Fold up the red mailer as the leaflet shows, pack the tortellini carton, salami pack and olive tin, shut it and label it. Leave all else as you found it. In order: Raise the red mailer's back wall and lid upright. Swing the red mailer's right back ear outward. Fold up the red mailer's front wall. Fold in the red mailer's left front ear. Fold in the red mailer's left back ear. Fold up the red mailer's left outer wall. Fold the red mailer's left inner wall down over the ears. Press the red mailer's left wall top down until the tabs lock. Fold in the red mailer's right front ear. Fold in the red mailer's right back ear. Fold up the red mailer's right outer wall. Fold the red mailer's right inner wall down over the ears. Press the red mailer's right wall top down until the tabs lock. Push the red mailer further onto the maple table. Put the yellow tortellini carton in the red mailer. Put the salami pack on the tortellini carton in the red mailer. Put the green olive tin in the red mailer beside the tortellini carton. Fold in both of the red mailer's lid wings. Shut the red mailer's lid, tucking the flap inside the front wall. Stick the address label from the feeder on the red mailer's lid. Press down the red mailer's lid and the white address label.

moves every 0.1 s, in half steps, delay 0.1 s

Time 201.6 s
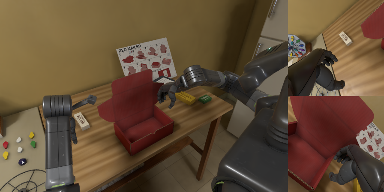C535 R521628414495600505435493576040t514520624i521575625m504575625r488576622l472590609e600607436 L429625368504600494557493418061t515491625i521416625m504415625r487414621l472412609e456619288

R414502444500520500500i500495500m500496500r500495500e396426471
R416500446500520500500i500495500m500496500r500494500e400426461
R444500463499512501500t500499500i500495500m500496500r500494500e437450470
R479498484500504503500i500495500m500496500r500494500
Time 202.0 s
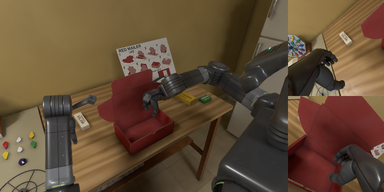C535 R504628404497600506445493584036t515519624i521569625m504569625r488568622l472590609e581593430 L429626368504600494557493418061t515491625i521416625m504415625r487414621l472412609e456619288

Ri500495500m500496500r500494500
Ri500495500m500496500r500494500
Ri500494500m500496500r500494500
Ri500494500m500496500r500494500
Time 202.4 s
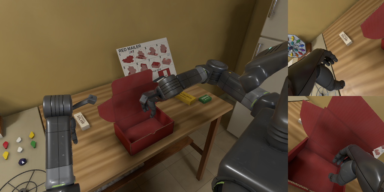C535 R504628404496600506446493584030t515518624i521562626m504564625r488561622l472590609e580593429 L429625368504600494557493418061t515491625i521416625m504415625r487414621l472412609e456619288

Ri500494500m500496500r500494500
Ri500494500m500496500r500494500
Ri500494500m500496500r500494499
Ri500494499m500496500
